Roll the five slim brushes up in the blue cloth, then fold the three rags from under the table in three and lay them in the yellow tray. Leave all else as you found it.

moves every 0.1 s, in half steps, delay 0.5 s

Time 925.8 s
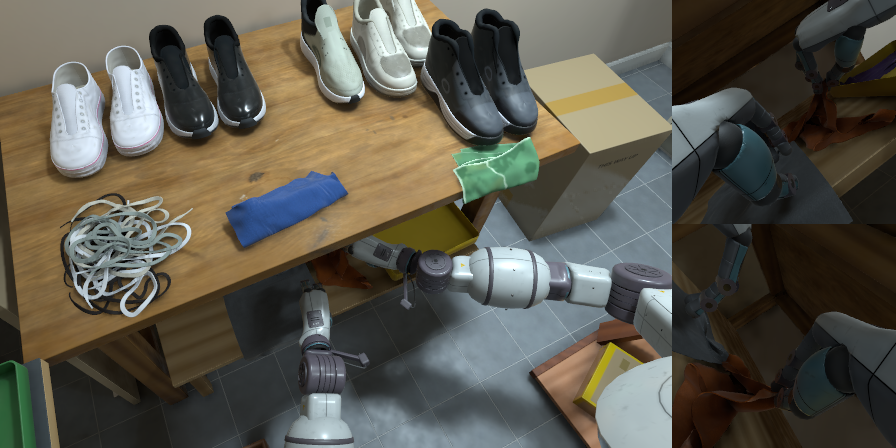C556 R512755408452564560425435509000t518545654i531559654m505562654e670723353 L491766370489584553516554418026t521465653i530419654m506419655e496756206

R501500502498500501500 L501506502
R503500503 L503518503
R507500504497500503500 L506524505
R511500507495498506500 L505520503
R516500510495498506500 L501512504
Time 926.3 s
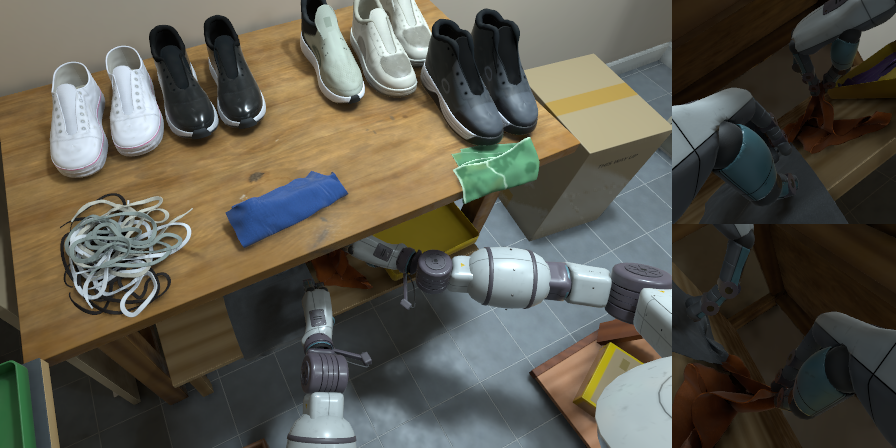C556 R512755408452564560425435509000t518545654i531559654m505562654e670724353 L491766370489584553516554418026t521465653i530419654m506419655e496756206

R519498513495498506500 L497506509
R519498513493496506500 L494504514
R519500515492496509500 L493504517
R519498515492498509500 L494498514t500502501
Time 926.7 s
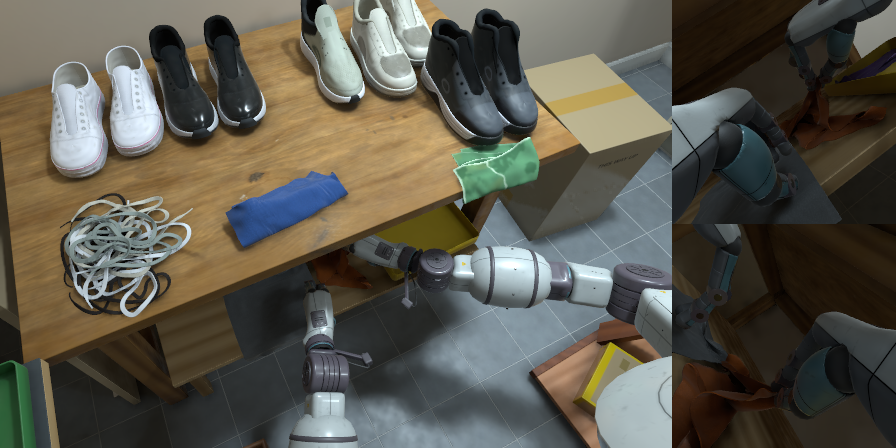C556 R513755408451564559426434510000t518545654i531559654m505562654e671724353 L492770371489584553516554418026t521465653i530419654m506419655e498757207

R521500515492498507500 L496486507
R519498515493498506500 L506478505502502499500t499502501
R519500513495498506500 L517480507
R513502509495498506500 L531488514t500500499
